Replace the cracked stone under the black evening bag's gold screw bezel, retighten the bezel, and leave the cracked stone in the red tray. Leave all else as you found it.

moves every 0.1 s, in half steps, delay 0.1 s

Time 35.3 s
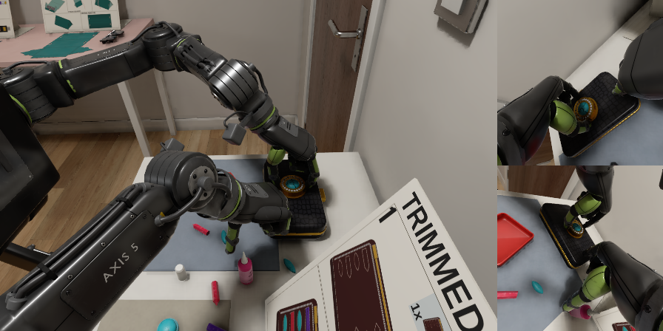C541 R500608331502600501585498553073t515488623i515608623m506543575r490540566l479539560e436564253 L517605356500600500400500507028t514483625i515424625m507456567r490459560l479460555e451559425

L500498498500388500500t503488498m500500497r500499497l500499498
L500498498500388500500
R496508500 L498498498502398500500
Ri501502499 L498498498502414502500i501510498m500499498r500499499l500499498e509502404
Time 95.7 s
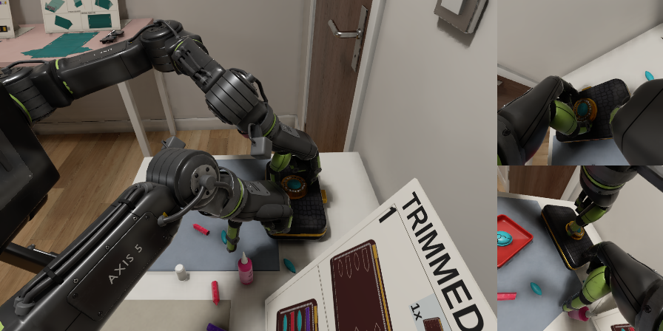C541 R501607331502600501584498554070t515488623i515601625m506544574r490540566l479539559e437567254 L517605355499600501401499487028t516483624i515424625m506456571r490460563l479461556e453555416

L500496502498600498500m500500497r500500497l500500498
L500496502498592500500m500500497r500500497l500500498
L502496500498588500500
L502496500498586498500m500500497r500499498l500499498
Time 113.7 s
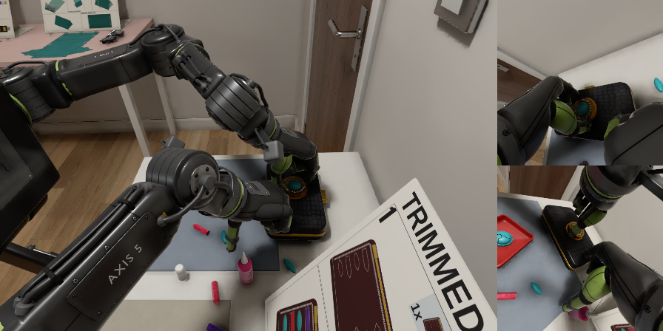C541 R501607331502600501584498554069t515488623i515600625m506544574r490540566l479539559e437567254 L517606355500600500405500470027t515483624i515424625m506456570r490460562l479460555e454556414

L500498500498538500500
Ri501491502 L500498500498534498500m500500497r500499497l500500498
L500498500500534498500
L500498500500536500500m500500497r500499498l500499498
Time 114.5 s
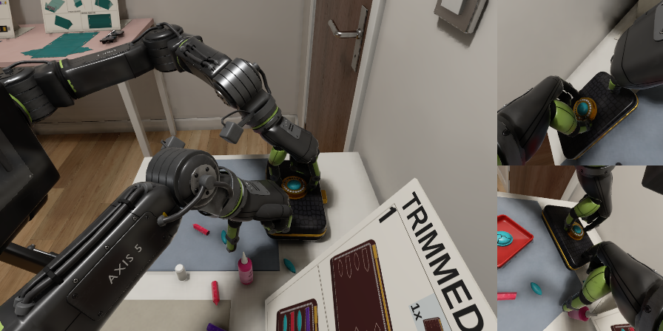C541 R501607331502600501584498554069t515488623i515600625m506544574r490540566l479539559e437567254 L517606355500600500405500530027t516482624i515424625m507456564r490459557l478459551e451560426

L500498500498536500500
Ri502491502 L500496500500536498500t499482497r500498499
L500496500500536498500
L498498500500534500500
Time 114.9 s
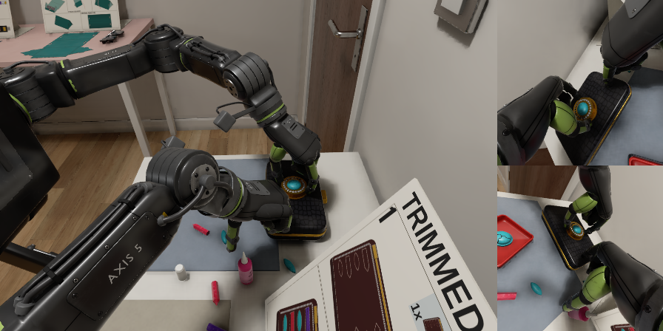C541 R501607331502600501584498554069t515488623i515600625m506544574r490540566l479539559e437567254 L517606355500600500416500554028t516482624i515424625m506455563r490458556l478458551e450562428

L498498500500534500500
L500498498500536500500
L500498498500536500500
Ri501491502 L498498500500536498500
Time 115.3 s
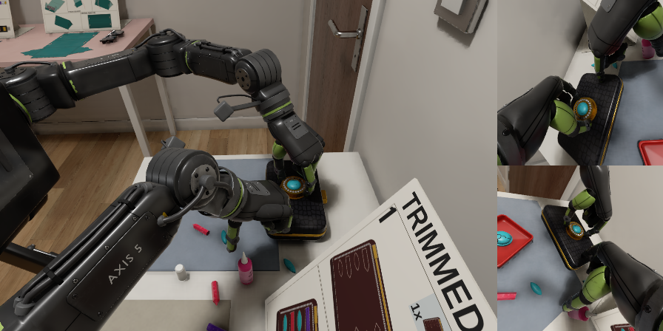C541 R501607331502600501584498554069t515488623i516600625m506544574r490540566l479539559e437567254 L517606355500600500433500574028t516482624i515424626m506455563r490457556l478458551e450565428

L498498500500536498500e505504489
L498498498500536500500
L498498498500536500500
L498498500500536500500
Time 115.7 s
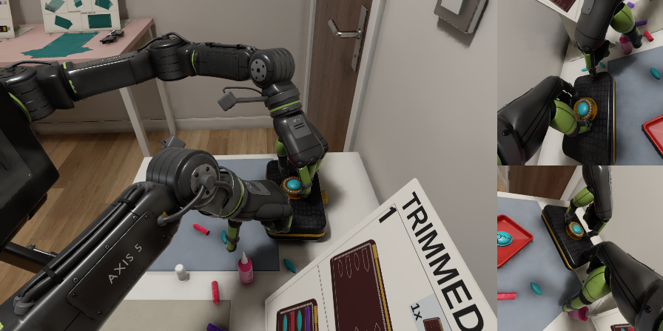C541 R501607331502600501584498554069t515488623i516600625m506544574r490540566l479539559e437567254 L517606355500600500455500590028t516482625i515424626m506455563r490457556l478458551e452567425

L498498500500524500500
hold
hold
L498498500500502500500t497482496i503518496
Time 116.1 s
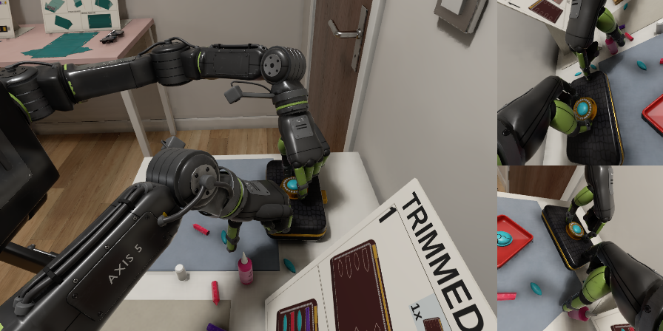C541 R501607331502600501584497554069t515488623i515600625m506544574r490540566l479539559e437567253 L517606355500600500471500596028t517482625i514424626m506455563r490457556l478458551e453568422

hold
hold
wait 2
Lt496483496
Lt498491499i502510499
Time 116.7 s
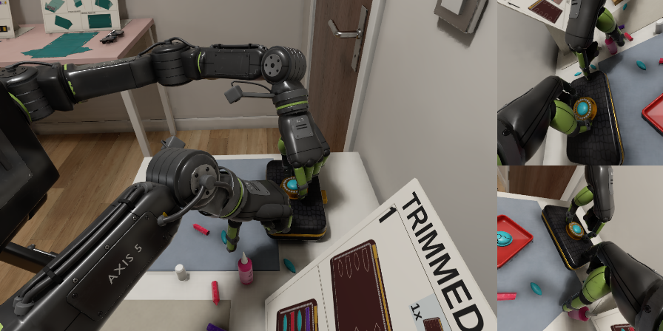C541 R501607331502600501584497554069t515488623i515600625m506544574r490540566l479539559e437567253 L517606355500600500472500596028t517482624i515423625m506455563r490457556l478458551e453568422

L498496500500498500500t500499500i500501500
L498496500500496500500t500502500i500498500
L496498500500494500500t500503500i500497500
L496498500500478500500
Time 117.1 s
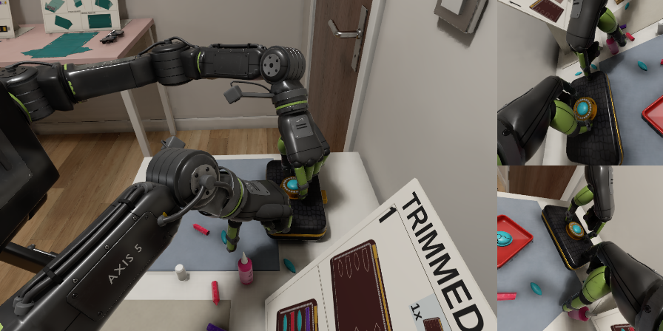C541 R501607331502600501584497554069t515488623i515600625m506544574r490540566l479539559e437567253 L517606355500600500469500595031t517484624i515421625m506455563r490457556l478458551e453568422

L498498500500446500500
L500498500500424500500t500501500m500501503r500501502l500501501
L498496498500416500500i500501500m500501504e488466521
Ri501491502 L496498498500414500500l500501501
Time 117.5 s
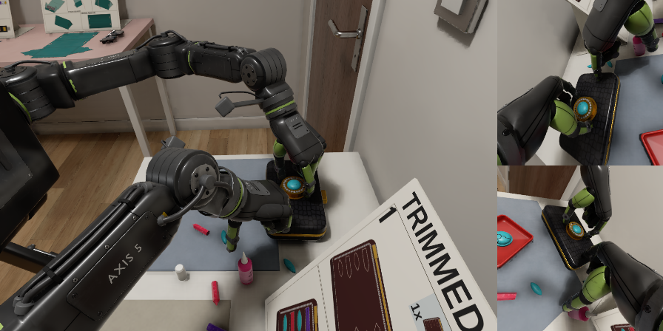C541 R501607331502600501584498554069t515488623i515600625m506544574r490540566l479539559e437567253 L517606355500600500432499573033t517486624i515420626m506456565r490458557l478459551e450566428

L498498498500422500500t499501500m500500503r500500502l500500503e501488492
R496510498 L500498498498436500500m500500503
L500498498500454500500m500500502r500500502
R496512498 L498498498500478500500r500500502l501500501
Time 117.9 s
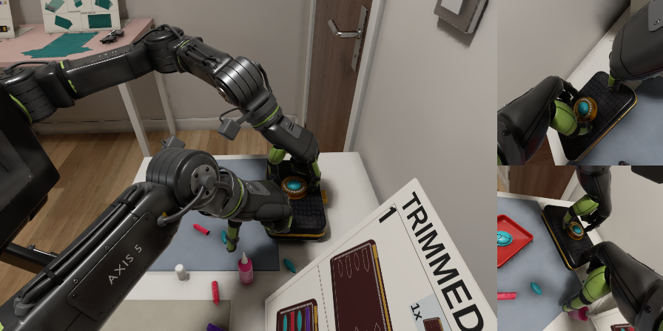C541 R501607331502600501584498554069t515488623i516600625m506544574r490540566l479539559e437567254 L517606355500600500404500529033t516486624i515420626m506456569r490458559l478459554e450561427

Lm500500502l501500502
Lt499500500m500500503r500500502
Lm500500503r500500502
Lr500500502l500500502
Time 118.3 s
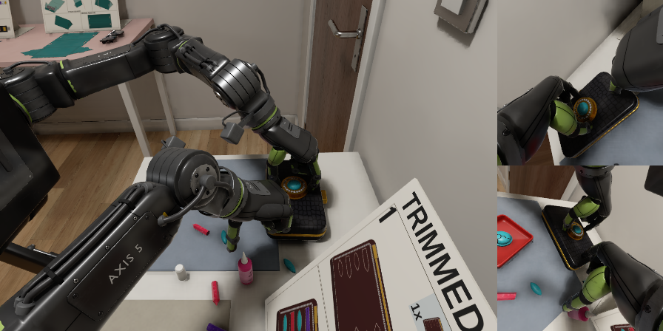C541 R501607331502600501584498554069t515488623i515600625m506544574r490540566l479539559e437567254 L517606355500600500403500523033t516486624i515421626m506457571r490458561l478459556e451561426

hold
Lt500495500i500505500m500500502r500502504l501502503
L498498498500502500500
L498498498500506500500t500495500i500501500
R494512497 L498498498500526500500t500497499i501504499
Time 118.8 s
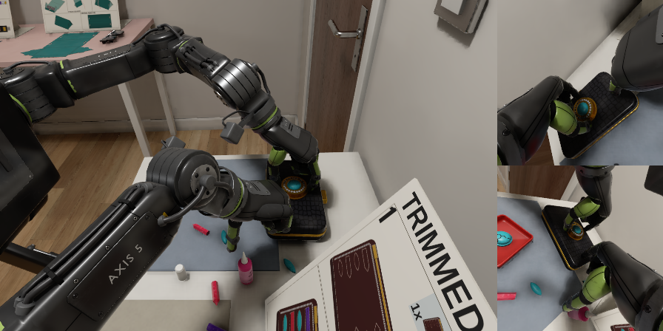C541 R501607331502600501584497554069t515488623i516599625m506544574r490540566l479539559e437567254 L517606355500600500403500525030t515484625i514422626m506457574r490460566l479461559e451561426

L498498500500544500500t501491499i502511499m500500498r500500498l500499498
L500498500500544500500t500485497i502518497m500500497r500500497l500500497
L500496500500540498500t500483497i502518497m500500497r500500497
L498496500500538498500t499482497i502519497m500500497r500500497l501500497
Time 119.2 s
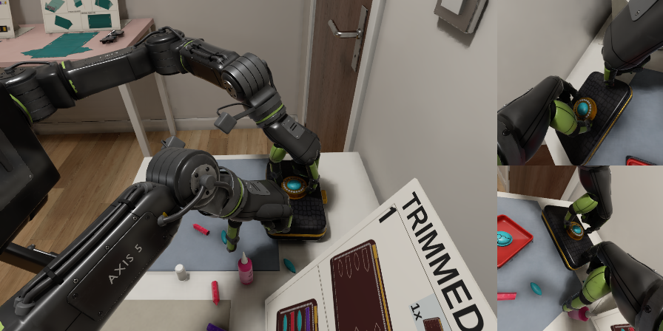C541 R501607331502600501584498554069t515488623i515600625m506544574r490540566l479539559e437567254 L517606355500600500414500551028t517483624i514424625m506456572r490460564l479461557e450563428

L498498500500536500500t497482497m500500497r500500497
L498498498500526500500t496483497i503519496m500500497r500500497l501499498
L498498498500516500500t495483497m500500497r500500497l500500498
L498498500500494500500
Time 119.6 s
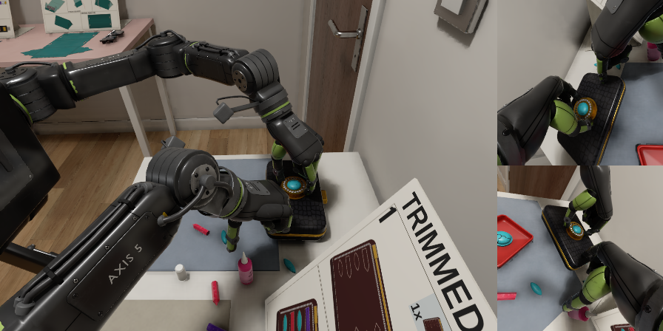C541 R501607331502600501584498554069t515488623i515600625m506544574r490540566l479539559e437567254 L517605355500600500427500569027t519482624i514424625m506456568r490460560l479460554e450566428

Lt494483496m500500497r500499497l500500498
hold
Lm500500497l500499499
hold
Lm500499498r499499499l500499499
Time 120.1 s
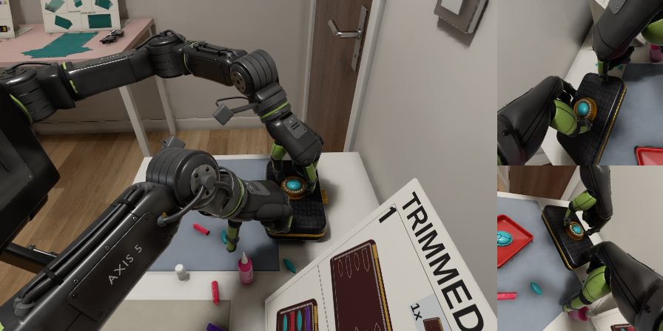C541 R501607331502600501584498554069t515488623i515600625m506544574r490540566l479539559e437567254 L517605355500600500424500565027t517482624i514424625m507456564r490459557l479460552e450565428

Ri500492501
hold
Ri500491502 Lt495483496r500498499l500499499
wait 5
Lt494483497i503519496
Ri501492502
hold
hold
hold
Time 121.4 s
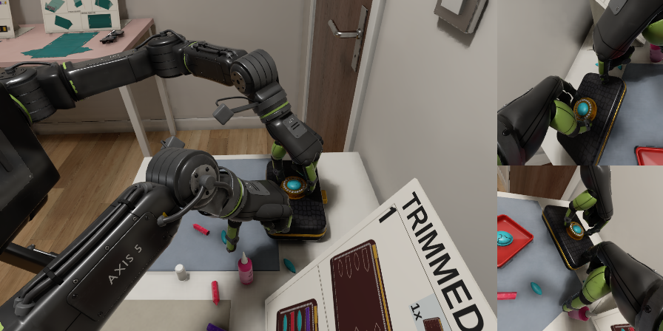C541 R501607331502600501584498554069t515488623i515600625m506544574r490540566l479539559e437567254 L517605355500600500424500565028t516482624i515424625m506455563r490457556l478458550e450565428

hold
Ri501493501
hold
hold
hold
Ri501492502
Ri501491502
hold
hold
hold
hold
hold
hold
hold
hold
Lt494483496i503519496
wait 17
Ri500491502
Lt497485497i503517496
R496510498 Lt498493499i501508499
R496508498 L498500500500500500500t500501500i500499500
R496502498 L498496500500498500500t500503500i500498500
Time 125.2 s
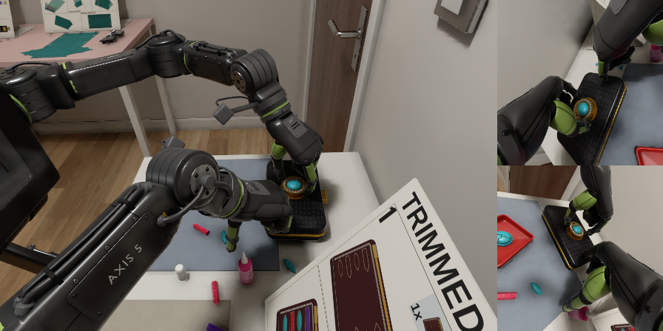C541 R501607331502600501584498554069t515488623i515600625m506544574r490540566l479539559e437567254 L517605355500600500424500565028t515482624i515423625m506455563r490457556l478458550e450565428

R496494498 L498492500t499501500i500499500
R492474495 L496472500t499502500i500499500
R489448491 L492446503t500506500i500495500m500500501r500501501l500500501
R482430482i500507499 L482428514t500518500i500483500m500501505r500502504l500502503
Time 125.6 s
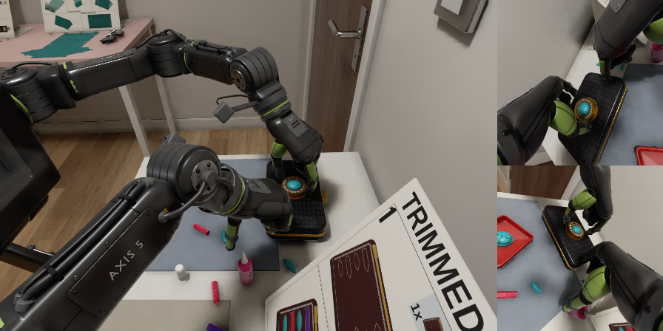C541 R501605331500600500584500554065t515488623i515592627m506544574r490540566l479539559e437566254 L517603355500600500424500565031t515484624i515421626m506455563r490457556l478458550e450564428

R471430469i500512497 L471424527t500526499i500475498m500502507l501503504
R461438457i500512497 L457434539m500501507r500501506l500501504
R454446446 L450446549m500500506l501500503e466478551
R454458446 L448460551m500499504r500500502l500500502
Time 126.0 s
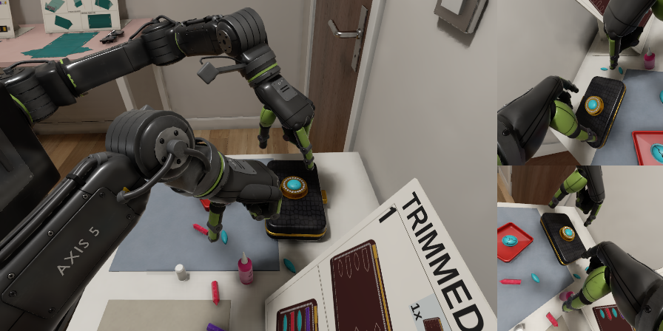C541 R495590324500600500584500554070t515488623i515601625m506544574r490540566l479539559e433560248 L512588361500600500424500565067t515509624i515397624m506457570r490459560l478461554e446559434

R457466451e467482456 L450468547i500499500r500500502l500500502
R466476460 L462476538m500500501r500500502l500500502
R477482473 L475484525m500500501
R487490487 L487492513r500500502l501500502
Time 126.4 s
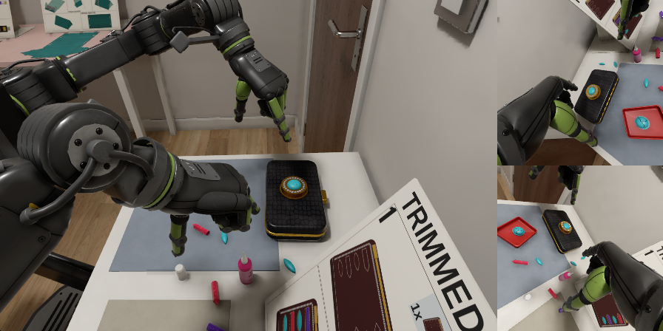C541 R486583314500600500584500554072t515488623i515605624m506544574r490540566l479539559e426556238 L502581371500600500423500564072t515512623i515394624m506456573r490459564l478460557e439557444

hold
L498498500r500501501
R498498498
R498498498
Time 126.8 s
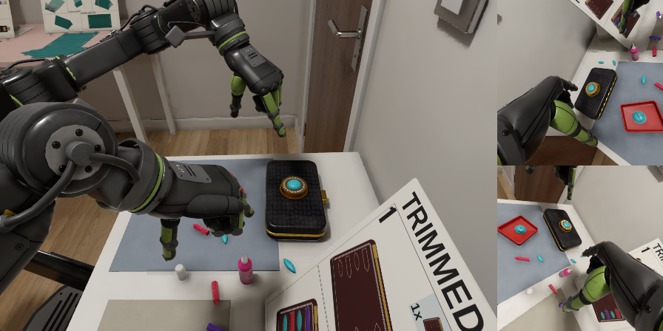C541 R485582312500600500584500554072t515488623i515605624m506544574r490540566l479539559e425556237 L500581373500600500424500564072t515512623i515394624m506456574r490460566l479460559e438557446

hold
L498496500
L498496498
R498498498 L498496498
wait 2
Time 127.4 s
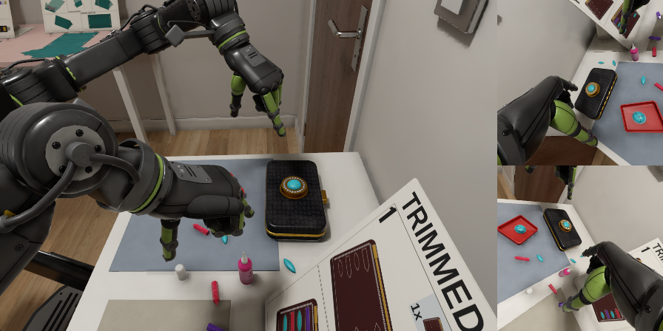C541 R485582312500600500584500554072t515488623i515605624m506544574r490540566l479539559e425556237 L500580373500600500424500564072t515512623i515394624m506456574r490460566l479460559e438556445

hold
hold
hold
hold
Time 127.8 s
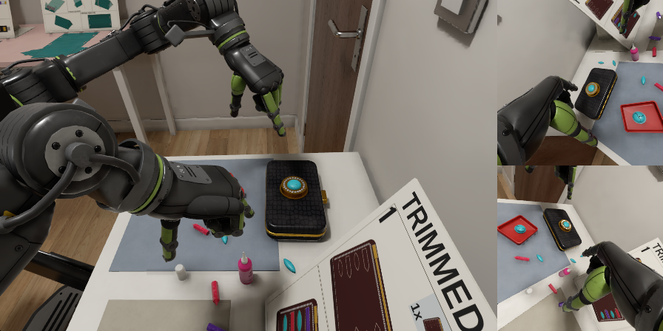C541 R485582312500600500584500554072t515488623i515605624m506544574r490540566l479539559e425556237 L500580373500600500424500564072t515512623i515394624m506456574r490460566l479460559e438556445

hold
hold
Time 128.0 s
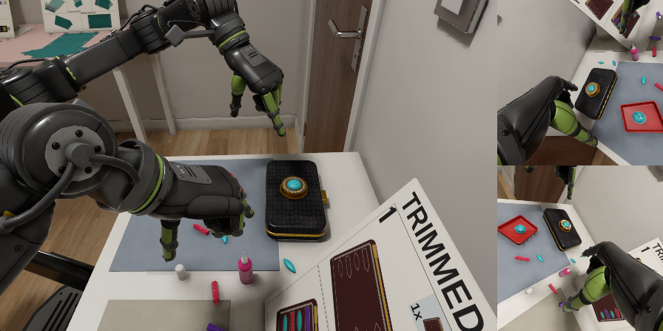C541 R485582312500600500584500554072t515488623i515605624m506544574r490540566l479539559e425556237 L500580373500600500424500564072t515512623i515394624m506456574r490460566l479460559e438556445

hold
hold
hold
hold
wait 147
done
